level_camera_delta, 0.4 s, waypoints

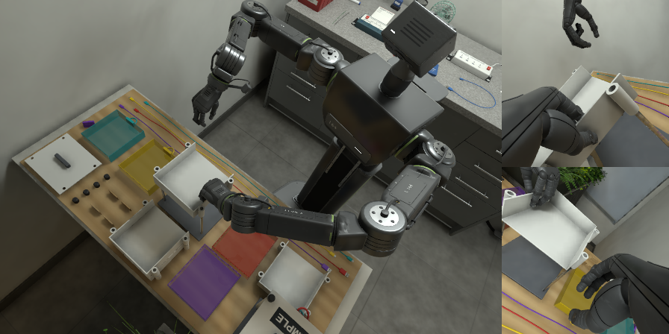R -36 753 608, -1 100 0, -68 0 -73, 22, tips 13 22 104, 20 56 105, 5 56 105, -8 34 56, -18 33 50. L 2 799 370, -17 97 17, 58 24 -78, 0, tips 13 -34 104, 18 -44 106, 2 -41 106, -11 -39 102, -22 -40 91. Base. Camera 1010, 12 85 51, 99 -14 0

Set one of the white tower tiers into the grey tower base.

R500500500500500500499t500499500i500499500m500500499r500500500l500500500 L500567500500500500500t497466480i497524487m502508496r501504498l500499501 B500500500
